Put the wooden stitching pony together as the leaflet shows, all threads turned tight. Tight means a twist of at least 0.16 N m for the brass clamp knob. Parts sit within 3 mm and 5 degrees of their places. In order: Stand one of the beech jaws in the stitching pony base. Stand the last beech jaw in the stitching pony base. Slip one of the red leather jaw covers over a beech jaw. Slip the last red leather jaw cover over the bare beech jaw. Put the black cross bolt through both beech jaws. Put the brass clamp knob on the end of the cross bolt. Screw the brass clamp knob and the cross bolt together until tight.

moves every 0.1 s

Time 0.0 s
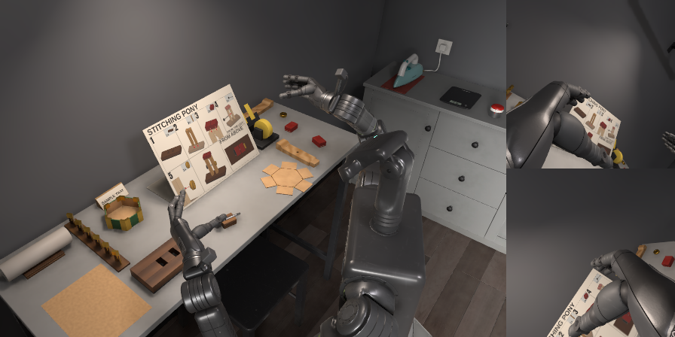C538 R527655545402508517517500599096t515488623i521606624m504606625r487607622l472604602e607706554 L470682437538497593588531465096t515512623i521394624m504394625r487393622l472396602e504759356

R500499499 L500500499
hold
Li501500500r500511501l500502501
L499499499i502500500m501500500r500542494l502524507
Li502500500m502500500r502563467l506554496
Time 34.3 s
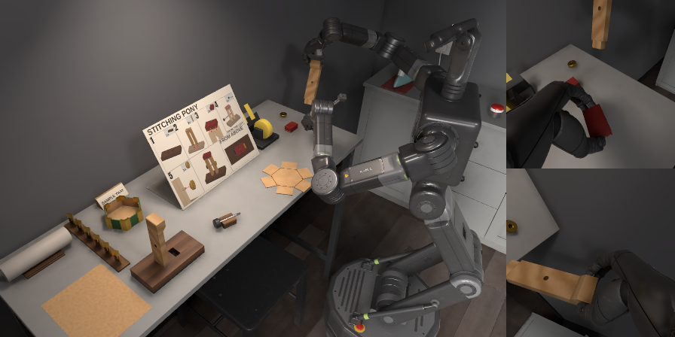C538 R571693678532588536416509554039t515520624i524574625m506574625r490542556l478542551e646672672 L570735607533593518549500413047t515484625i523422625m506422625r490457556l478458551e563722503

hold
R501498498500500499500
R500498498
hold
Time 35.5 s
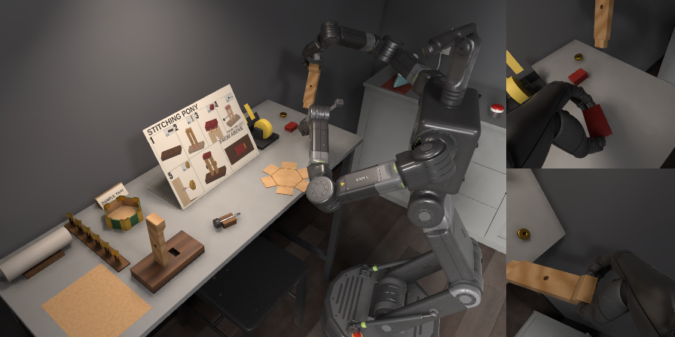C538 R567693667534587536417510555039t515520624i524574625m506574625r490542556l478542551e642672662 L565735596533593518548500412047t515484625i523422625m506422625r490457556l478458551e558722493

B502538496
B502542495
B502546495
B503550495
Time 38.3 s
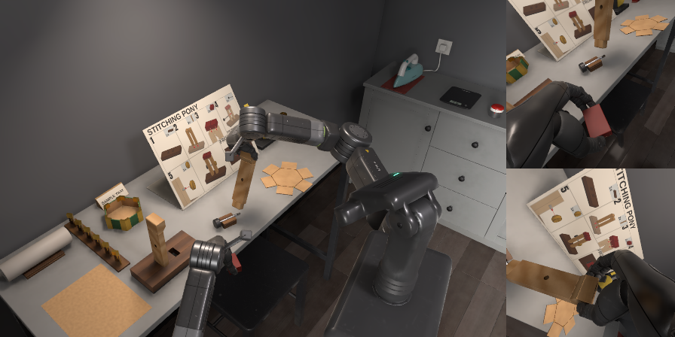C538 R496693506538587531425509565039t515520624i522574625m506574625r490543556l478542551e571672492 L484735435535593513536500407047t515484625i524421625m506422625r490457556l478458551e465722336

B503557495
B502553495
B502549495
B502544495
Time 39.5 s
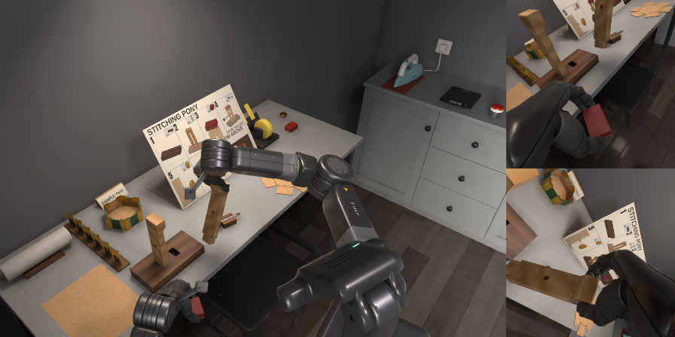C538 R477693471539587530427509568039t515520624i523574625m506574625r490543556l478542551e550672453 L463735401536593512533500406047t515484625i524421625m506422625r490457556l478458551e440722301

hold
hold
hold
hold
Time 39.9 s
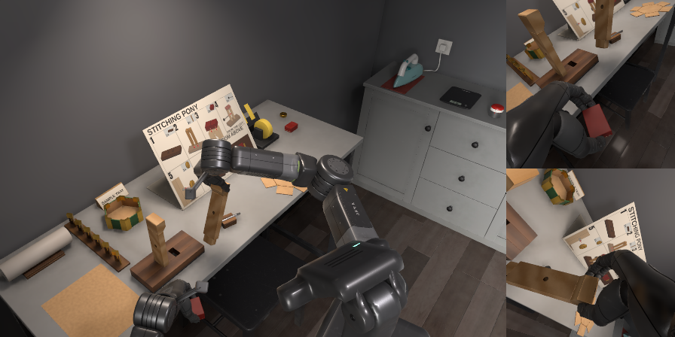C538 R477693471539587530427510568039t514520624i523574625m506575625r490543556l478542551e550672452 L464735401535593512533500406047t515484625i524421625m506422625r490457556l478458551e439722300

hold
hold
hold
Rt505539486
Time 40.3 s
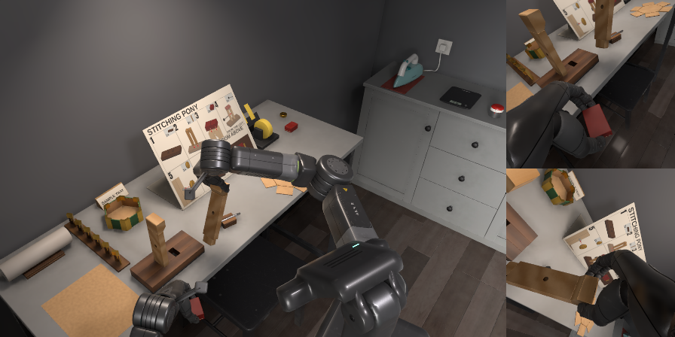C538 R477693471539587530427510568039t514520624i523574625m506575625r490543556l478542551e550672452 L463735401536593512533500406047t515484625i524421625m506422625r490457556l478458551e439722300

hold
hold
R489500500501498499500
R476501500503496498500
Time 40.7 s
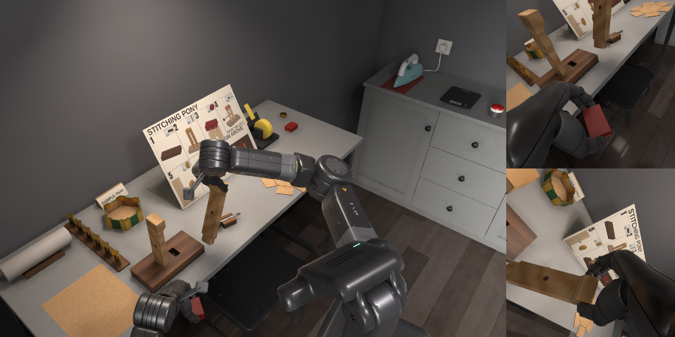C538 R475694472539587531426510567039t515520624i523574625m506574625r490543556l478542551e549672452 L464735401535593512533500406047t515484625i524421625m506422625r490457556l478458551e439722300

R460500497505494495500
R451498492507495492500
R446495485509496489500
R446494480511497487500
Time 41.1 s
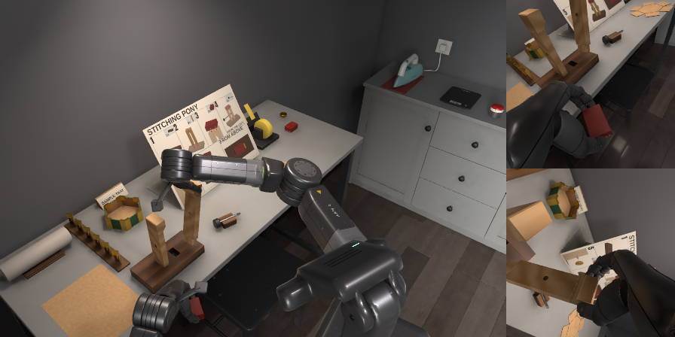C538 R455693469547578542423513563039t515520624i523574625m506574625r490543556l478542551e530669446 L463736401536593512533500406047t515484625i524421625m506422625r490457556l478458551e439722300

R448493475512497486500
R452494473512498486500e440489454
R462498474511498488500e451492457
R472505477509499491500
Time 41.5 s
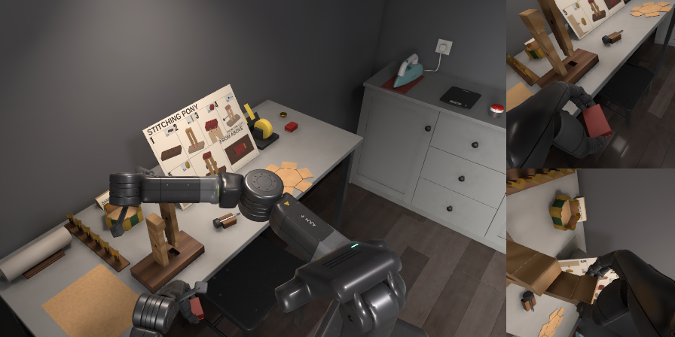C538 R437691459559560554425518563039t515520624i523574625m506574625r490543556l478542551e506665429 L463735401536593512533500406047t515484625i524421625m506422625r490457556l478458551e439722300

R486514486506499495500
R496518494
R501512500
hold
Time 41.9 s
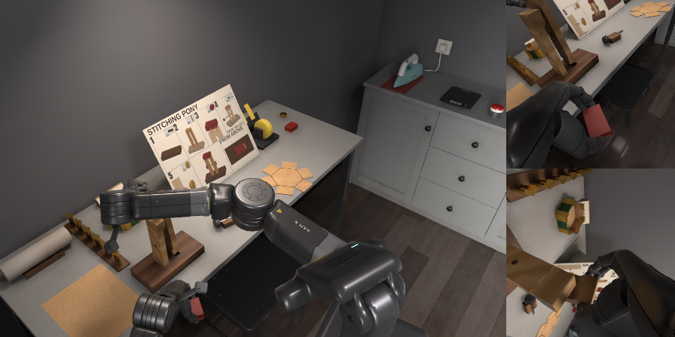C538 R435697457560557556425518563039t515520624i523574625m506574625r490543556l478542551e502668425 L464735401536593512533500406047t515484625i524421625m506422625r490457556l478458551e439722300

hold
R501499498
hold
R501501498500500499500 Lt500482497
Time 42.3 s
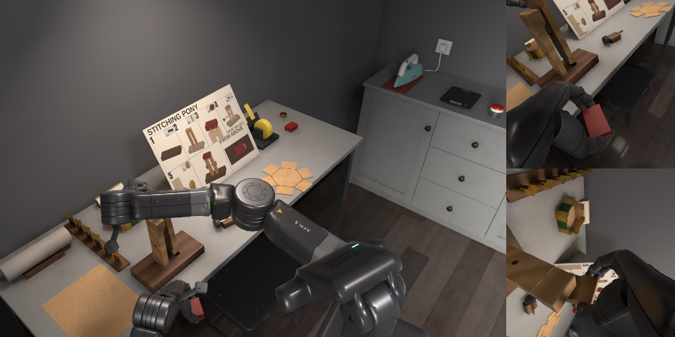C538 R435697457560557556425518563039t515520624i523574625m506574625r490543556l478542551e502669425 L463735401536593512533500406047t515484625i524421625m506422625r490457556l478458551e439722300

R502503498501500498500
R502506498502500497500
R501505499
R500503499
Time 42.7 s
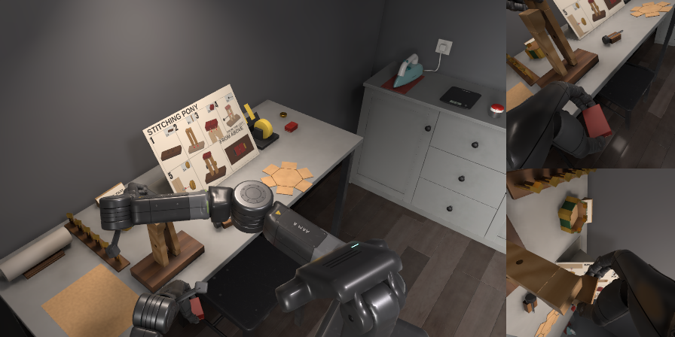C538 R435700457562554557425519564039t515520624i523574625m506574625r490543556l478542551e501670424 L463735401536593512533500406047t515484625i524422625m506422625r490457556l478458551e439722300

R499500500501500501500
R503500497503500504500
R510500491505500507500
R516501487507500509500
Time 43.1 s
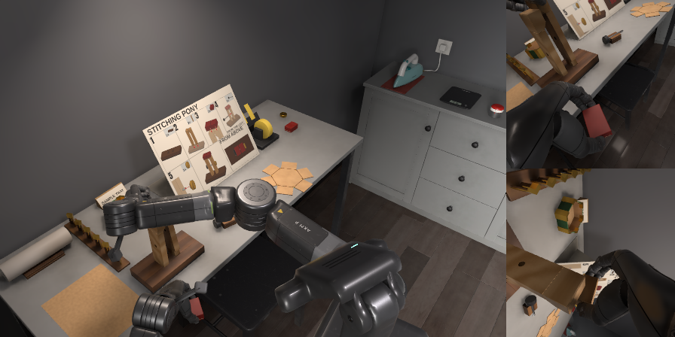C538 R436700456559555559424513564039t515520624i523574625m507574625r490543556l478542551e503671427 L463735401536593512533500406047t515484625i524422625m506422625r490457556l478458551e439722300

R518502485508500510500
R514502488506500508500
R508500493
R502499497501501500500
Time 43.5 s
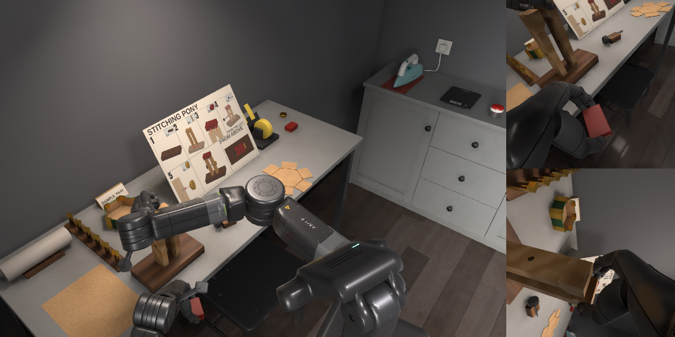C538 R441701452553556564424499565039t515520624i523574625m507574625r490543556l478542551e508672432 L464735401536593512533500406047t515484625i524422625m506422625r490457556l478458551e439722300

hold
hold
R500501499
R500504499500499499500
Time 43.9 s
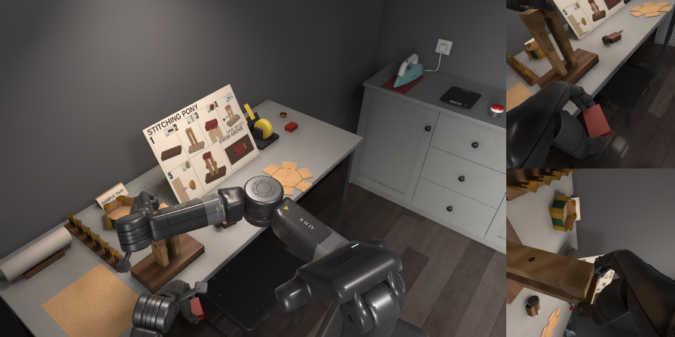C538 R441702452554555563424500565039t515520624i523574625m507574625r490543556l478542551e508672432 L463735401536593512533500406047t515484625i524422625m506422625r490457556l478458551e439722300

R500506499
R500505499t503530491i498483496m500485496
R501504499t501511498i499494499m500495499
Rt500499500i500501500m500501500
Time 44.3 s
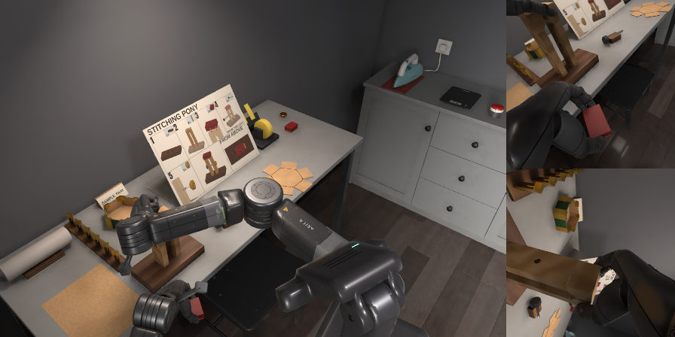C538 R441704452554555564423500564041t515518624i523574625m507575625r490543556l478542551e507674432 L464735401536593512533500406047t515484625i524422625m506422625r490457556l478458551e439722300

Rt500499500i500501500
Rt500499500i500502500m500502500
Rt500499500i500502500m500502500
R500498498t500494500i500505500m500505500r500499501l500499501
R497488495t500491500i500509500m500509500r500497503
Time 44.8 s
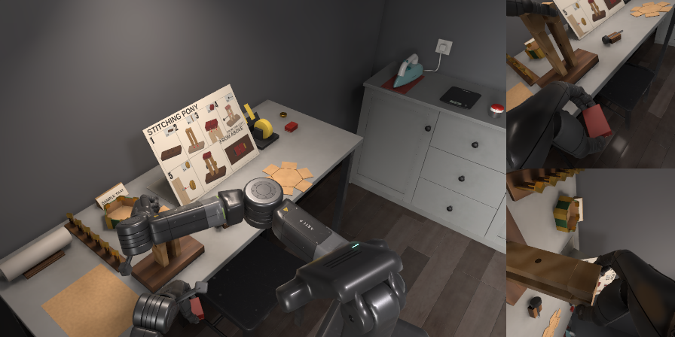C538 R441705452554555564423501564048t515515625i523578625m507578626r490542556l478541551e507674432 L464735401536593512533500406047t515484625i524422625m506422625r490457556l478458551e439722300

R495477494500500501500t500493500i500507500m500506500r500498506l501498505
R501471507499501504500t500497500i500503500l501499504e503484501
R512473527498503507500r500500503l501498503e519486514
R522481543498505510500t500501500r500500502l500499504e530492523
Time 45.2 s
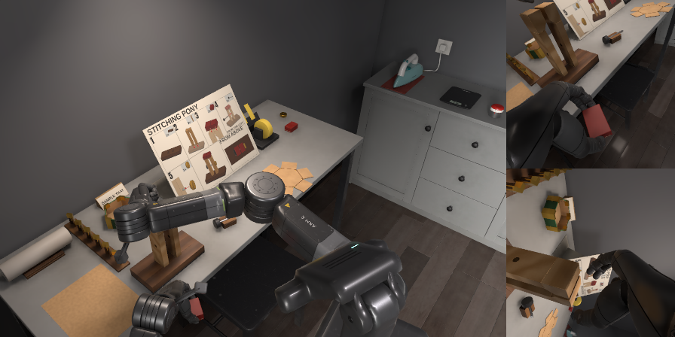C538 R441695455553558562425498566061t515508625i523585625m507584626r490540562l479539556e509669433 L463735400536593512533500406047t515484625i524422625m506422625r490457556l478458551e439722300

R529490550497506511500r500500502l500500504
R534498549498507511500r500500502
R538503545498509512500r500500502
R541508539498511512500r500500502
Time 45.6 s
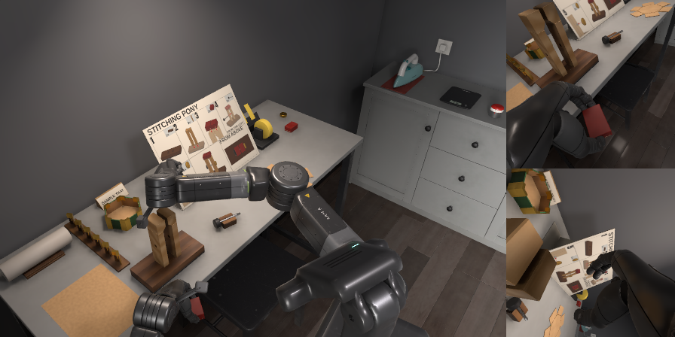C538 R454694475548568555433489573060t515509625i523585625m507584626r490540565l478539560e524670443 L464735401536593512533500406047t515484625i524422625m506422625r490457556l478458551e439722300

R543509536499513512500e540509519
R546509533499515512500e539508516
R548509531499516512500e540509514
R551509529499516512500e540510512
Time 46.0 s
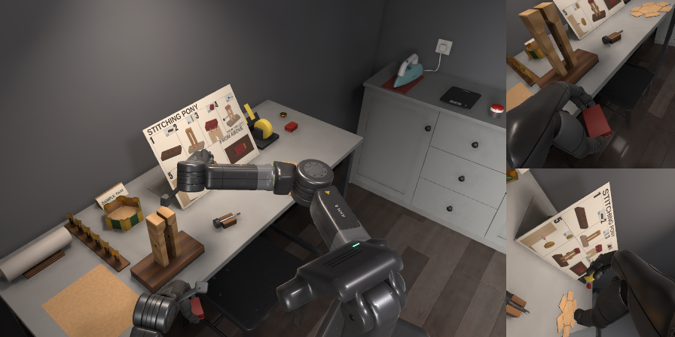C538 R472699489545578544451480585060t515509625i523585625m507584626r490540566l478539560e541674450 L464736401536593512533500406047t515484625i524422625m506422625r490457556l478458551e439722300

R551506528499516512500e540507509
R551506526499516511500e540506507
R552505525499517511500
R552504523500517511500
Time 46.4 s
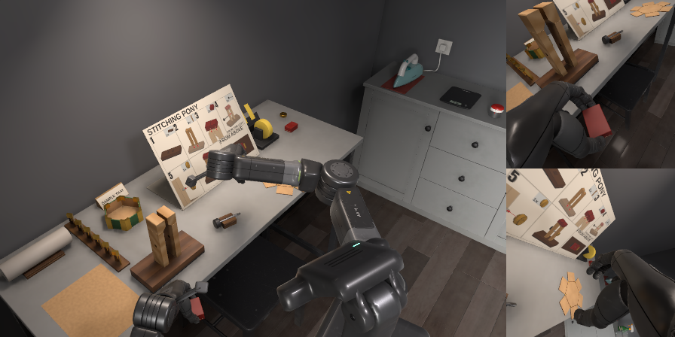C538 R493702501541585533476475594060t515509625i523585625m507584626r490540566l478539560e557677453 L464735401536593512533500406047t515484625i524422625m506422625r490457556l478458551e439722300

R552505521500517511500
R550505519500517510500
R550505517500517510500
R550505516500517510500
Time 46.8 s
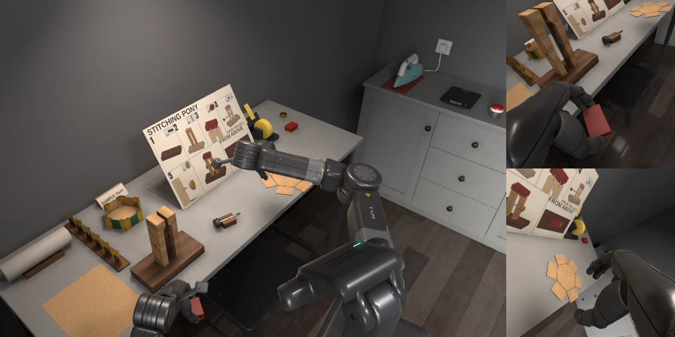C538 R513705509534591524502474597060t515509625i523585625m507584626r490540566l478539560e572679453 L464735401536593512533500406047t515484625i524422625m506422625r490457556l478458551e439722300

R549504514500517510500
R546503511500518509500
R544503509500517508500
R535502507500514506500
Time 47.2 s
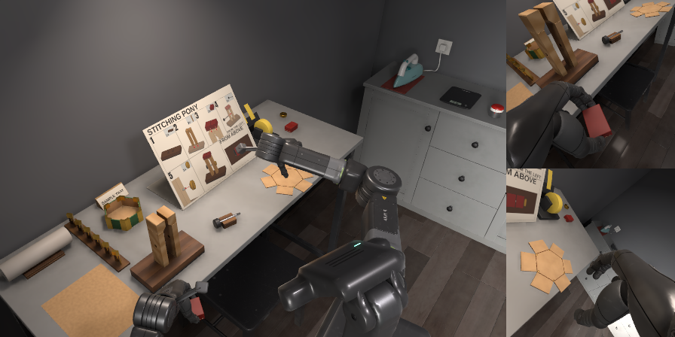C538 R532708514526595516529476593060t515509625i523585625m507584626r490540566l478539560e583680451 L464735401536593512533500406047t515484625i524422625m506422625r490457556l478458551e439722300

R525501505500509504500
R513499502500505502500
hold
hold
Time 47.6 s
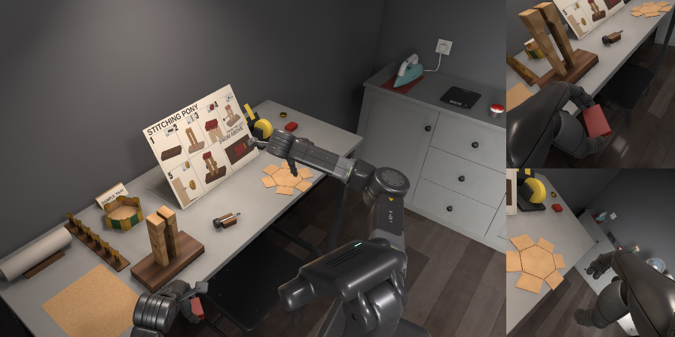C538 R539708516524596514538478590060t515509625i523585625m507584626r490540566l478539560e587680450 L464735401536593512533500406047t515484625i524422625m506422625r490457556l478458551e439722300

hold
hold
hold
B500496501
B500490503
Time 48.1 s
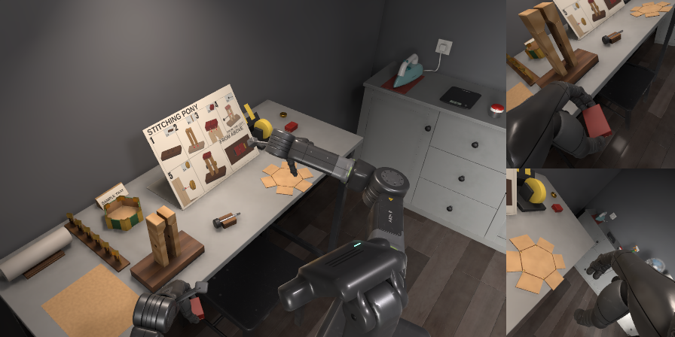C538 R538708516524596514538478590060t515509625i523585625m507584626r490540566l478539560e587680451 L464735401536593512533500406047t515484625i524422625m506422625r490457556l478458551e440722300

B500482506
B501475508
B501468511
Lt502482497m500509498 B501462513
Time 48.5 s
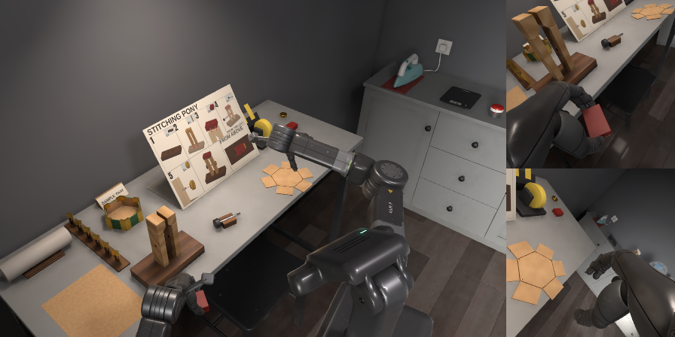C538 R539708524524596514536478591060t515509625i523585625m507584626r490540566l478539560e589680460 L467735408535593513535500406047t515484625i524422625m506422625r490457556l478458551e445722307

B501457514
B502451515
B502447517
B502445518
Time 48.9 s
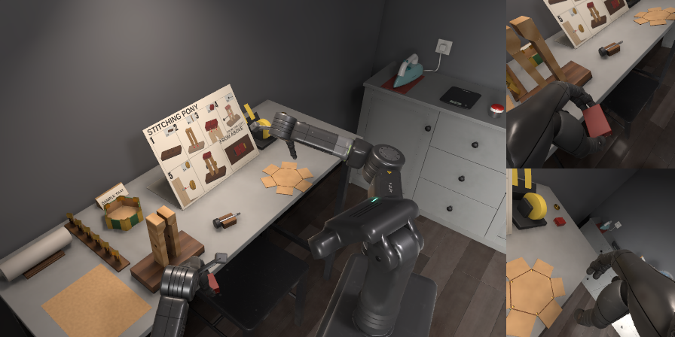C538 R539708541523596515532478592060t515509625i523585625m507584626r490540566l478539560e592680479 L472735422535593515539500408047t516484625i524421625m506422625r490457556l478458551e455722320

B502442519
B502441520
B502440520
B502441519
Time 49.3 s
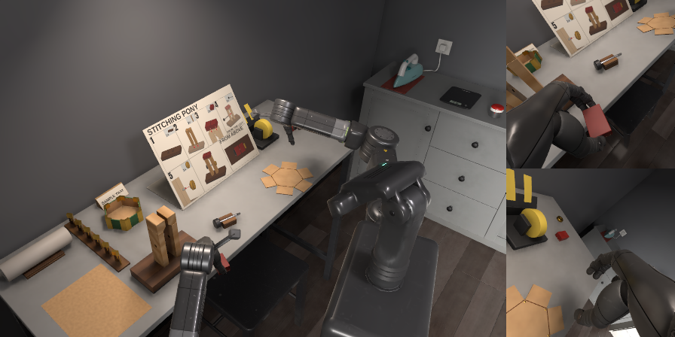C538 R538708563522596516527478594060t515509625i523585625m507584626r490540566l478539560e594680504 L478735440534593516544500410047t516484625i524421625m506422625r490457556l478458551e467722336

B502442518
B501446518
B501448517
B501453516
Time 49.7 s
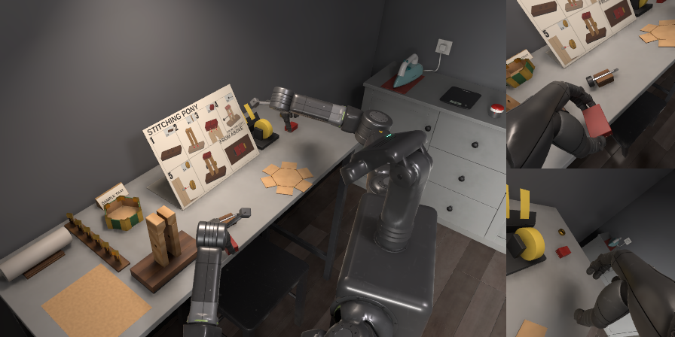C538 R537709583521596518522478595060t515509625i523585625m507584626r490540566l478539560e596680527 L483736457533593518549500413047t516484625i524421625m506422625r490457556l478458551e477722353

B502457514
B501463512
Lt500482496i499508499 B501470510
B500477508
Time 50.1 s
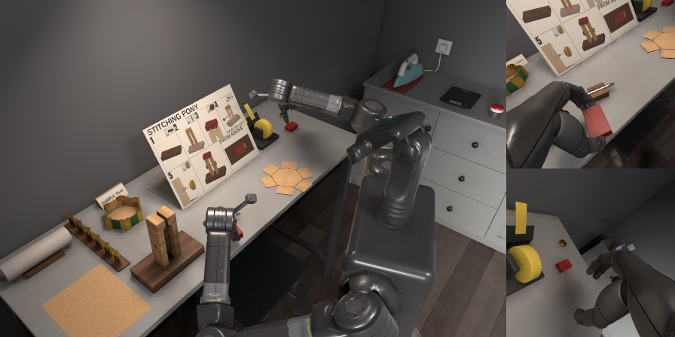C538 R535709597521596518518478596060t515509625i523585625m507584626r490540566l478539560e596680543 L486736469532593519552500415047t516484624i524421625m506422625r490457556l478458551e484722364

B500484505
Lt500480496i499509499m500510497 B500491503
Lt501479496m500511497
hold
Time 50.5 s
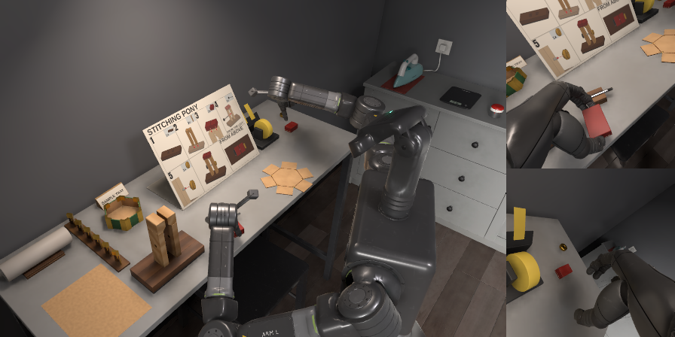C538 R534708601521596519517478596060t515509625i523585625m507584626r490540566l478539560e596680547 L487735472532593520553500415047t515484624i523421625m506422625r490457556l478458551e486722368

Li500510499
hold
hold
R503505509499503502500t500497500i500503500m500503500 L494489500499499501500
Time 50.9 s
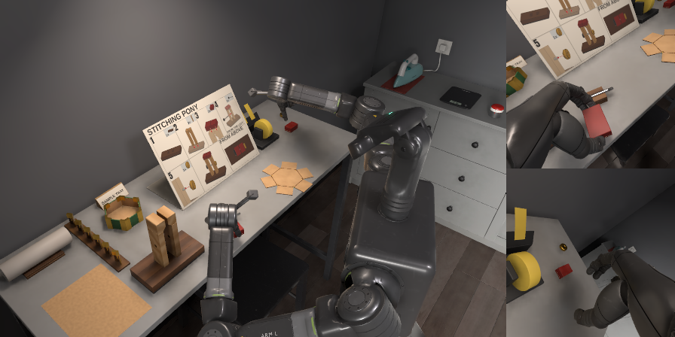C538 R534708600521596519517478596060t515509625i523585625m507584626r490540566l478539560e596680547 L487735472532593520553500415047t515484624i524422626m506422625r490457556l478458551e486722368

R504510518499506504500 L486478499499498501500
R505516526499510506500 L477466498498498502500
R507520531498513508500 L472460498498498502500
R514524533498514510500 L469455497498497502500
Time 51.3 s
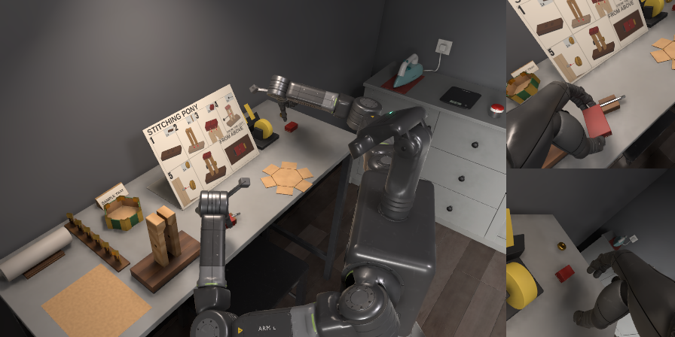C538 R536715610515598514531482593065t515506625i523587625m507587626r490540566l478539560e593681547 L478724472529594518555499417047t515484624i524422626m506422625r490457556l478458551e482713371

R519526534498514512500 L469454495499497501500
R522527533498514513500 L470454491501496500500
R520526533498513513500 L470454487503496499500
R514525531499513512500 L469456482506494497500t501480496i499509499
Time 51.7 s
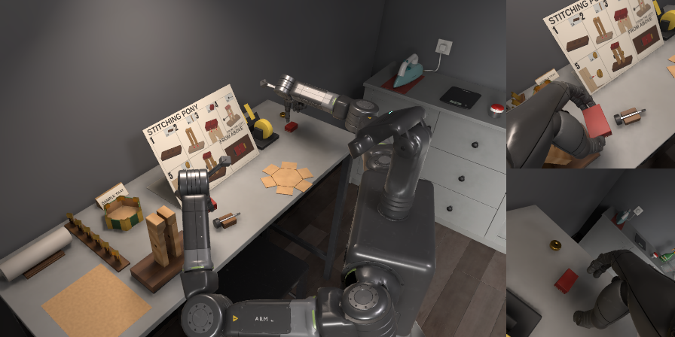C538 R543727624501600508551493586066t515506625i523587625m507587626r490540566l478539560e592683547 L466706469528594520560499420047t515484624i524422626m506422625r490457556l478458551e478701373

R506523529500512510500 L468459477508493497500
R501519523500510508500 L467465470509490499500
R500512515501507506500 L466473465508489503500
R501506506501504503500 L465482462506489506500
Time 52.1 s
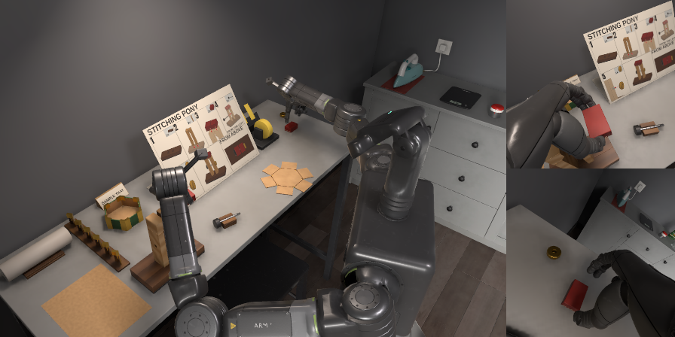C538 R544735635490599508563500578066t515506625i523587625m507587626r490540566l478539560e582686547 L452692459526590534569507428047t515484624i524422626m506422625r490457556l478458551e476698365

L466490462503491507500
L470499467500494506500
R501498499 L474507474498497504500
L484513485
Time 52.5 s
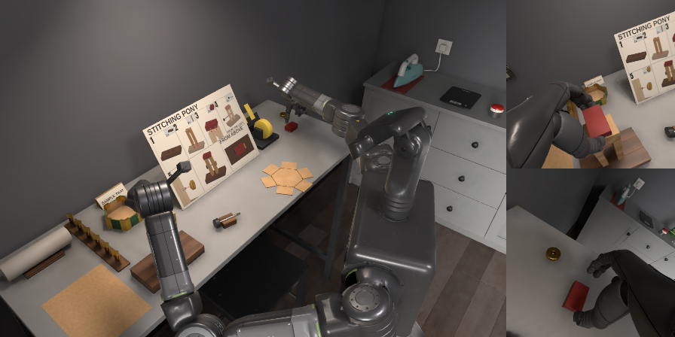C538 R544736635489599509564500577066t515506625i523587625m507587626r490540566l478539560e581686547 L439691446515591537575514435047t515484624i524422626m506422625r490457556l478458551e476698355

L494515494e501504494
L500509498
hold
R501498498 L502499498
